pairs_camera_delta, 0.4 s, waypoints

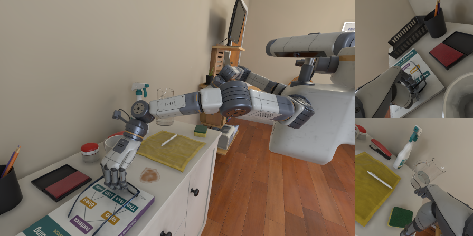R 123 -40 878, -5 94 34, -87 -21 45, 96, tips 15 -12 123, 21 106 124, 4 106 125, -13 107 122, -28 104 102. L -179 190 503, -5 94 35, 52 -27 81, 6, tips 15 -33 124, 21 -55 126, 4 -53 124, -13 -50 122, -27 -52 109. Camera 396, 5 -94 -34

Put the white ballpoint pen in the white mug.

L: position x=+0 y=+0 z=+0 rotation rx=+0.0 ry=+0.0 rz=+0.1 grip=+22 thumb thumb_x=+0 thumb_y=+7 thumb_z=+0 index index_x=+0 index_y=-14 index_z=+0 middle middle_x=+0 middle_y=-15 middle_z=+1 ring ring_x=+0 ring_y=-18 ring_z=+0 little little_x=+0 little_y=-19 little_z=+0
